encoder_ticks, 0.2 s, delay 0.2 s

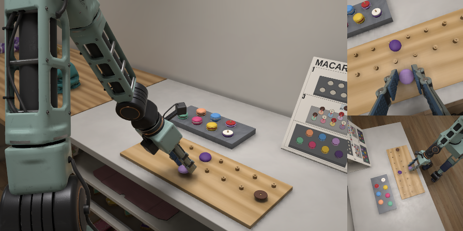R joints -34 20 -25 134 -97 9 -53, 507 13 851, 52 -19 -84, -35 -94 0, 35. Torso joints 275. Camera -259 -383 1421, 78 43 -44, 47 -88 -3
1658,2279,1759,3571,949,2147,1449,35,275

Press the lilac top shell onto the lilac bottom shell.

1837,2282,1926,3444,1387,2209,958,33,275
